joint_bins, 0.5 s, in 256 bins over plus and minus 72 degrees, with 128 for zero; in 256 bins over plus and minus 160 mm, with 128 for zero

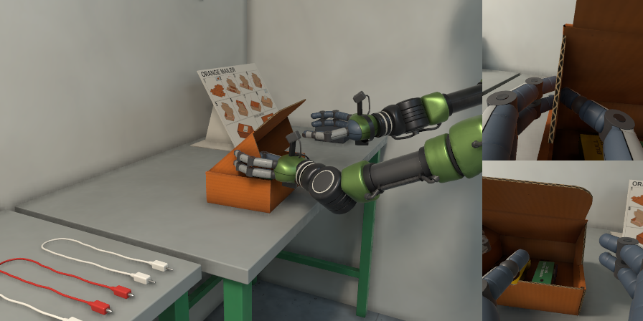R joints -26 -35 108 111 -17 -31, 420 -85 159, 100 4 -7, 5 -98 18, 78, tips 0 -47 146, 12 48 146, -12 49 146. L joints -12 -14 78 135 -41 -54, 533 101 117, 99 0 11, 0 -100 0, 0, tips 0 4 142, 12 -11 146, -12 -12 145. Torso joints 710. Base. Camera 153 983 387, 38 -88 -28, -92 -40 -1

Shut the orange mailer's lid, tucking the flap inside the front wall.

123 125 148 23 122 232 156 128 128 128 128 127 128 128 128 128 128 128 128 128 128 128 0 128 128 128 128 128 128 128 128 128 128 128 128 128
